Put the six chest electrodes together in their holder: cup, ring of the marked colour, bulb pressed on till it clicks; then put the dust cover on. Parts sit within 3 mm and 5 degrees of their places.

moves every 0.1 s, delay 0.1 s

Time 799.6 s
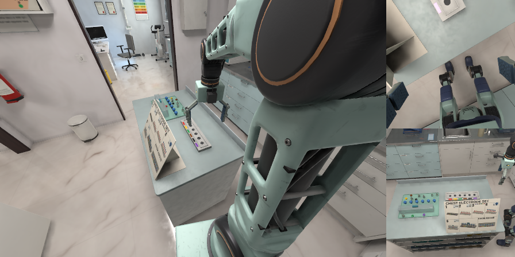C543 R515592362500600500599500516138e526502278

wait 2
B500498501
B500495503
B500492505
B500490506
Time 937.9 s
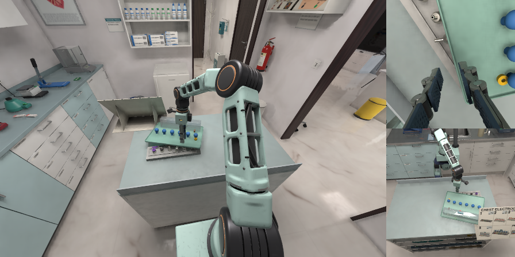C543 R484644386497598483515517597030e529535334

B500496500
hold
hold
hold
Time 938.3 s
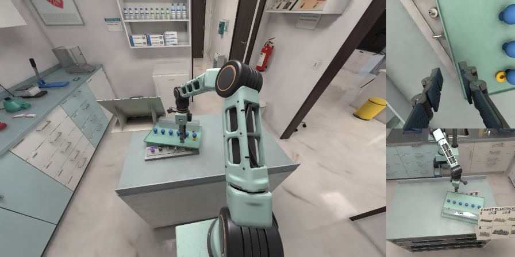C543 R484644386497598483515517597030e530535334

hold
R500511501500500500492
R500522501
R499526500
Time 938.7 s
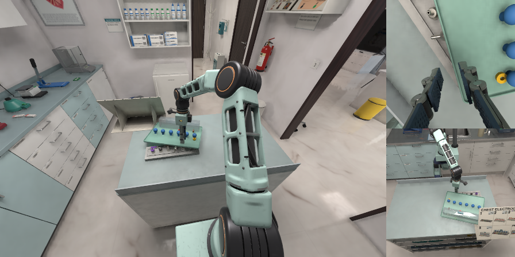C543 R484647387497598483515517597027e530536334

R499524499500499500500
R499519497
R500513498
R500506499
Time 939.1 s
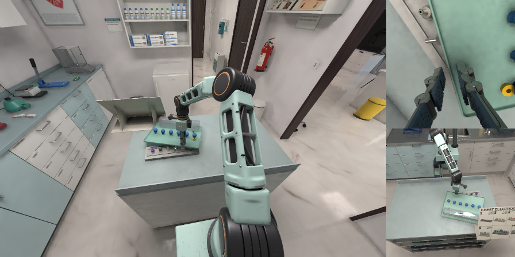C543 R484656386497598483514518597022e529541338

hold
R500500500
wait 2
R500501500
hold
R500502499
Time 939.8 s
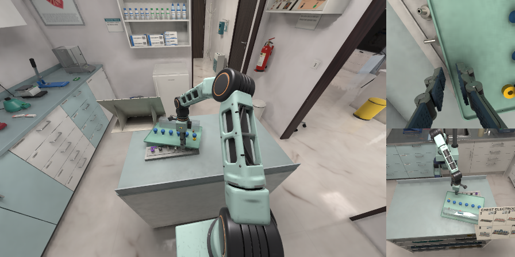C543 R484658386497598483514517598022e529541338

hold
R500502500
R500502500
R500500500
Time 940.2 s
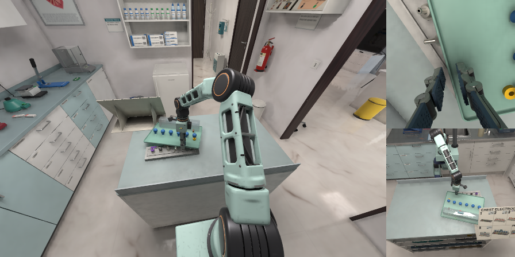C543 R484658386497598483514517598022e529541338

hold
hold
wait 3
R500500500500500500489
hold
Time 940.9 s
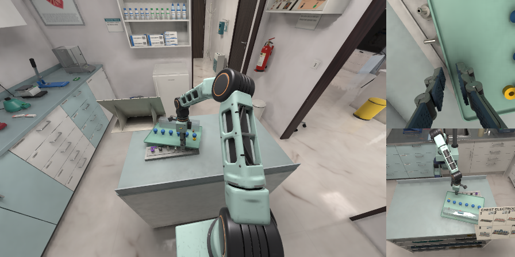C543 R484658386497598483514517597022e529541338

hold
hold
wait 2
R500501500500500500489
hold
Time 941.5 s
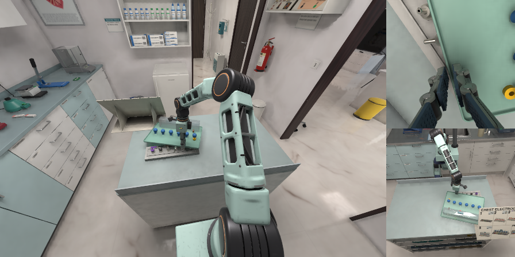C543 R484658386497598483514517597011e529541338

hold
hold
hold
hold
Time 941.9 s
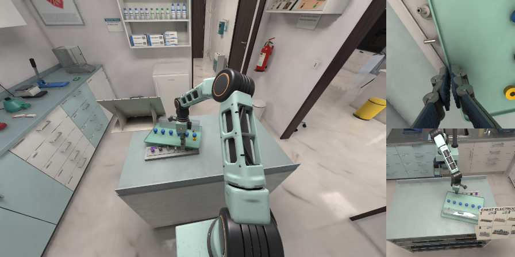C543 R484658386497598483514517597003e529541338

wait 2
R500498501
R500496502499500500500
R501494502498500500500
R501493502497500500500
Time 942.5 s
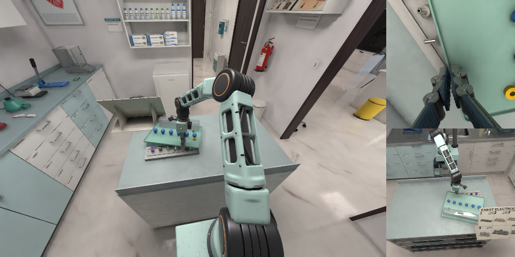C543 R484658386497598482514518597003e529542338

R501493502497500500500
R501495502498500500500
R502496502499500500500
R504497503499500500500
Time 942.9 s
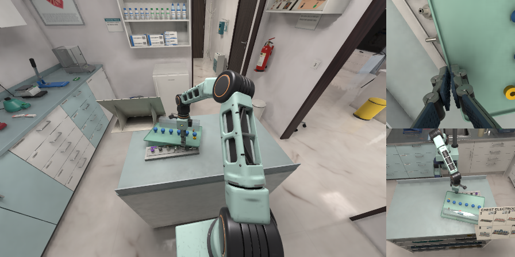C543 R484655387496597478513522597003e530543339

R506498504499499499500
R510498505500499499500
R514498507500499500500
R518498508500499499500
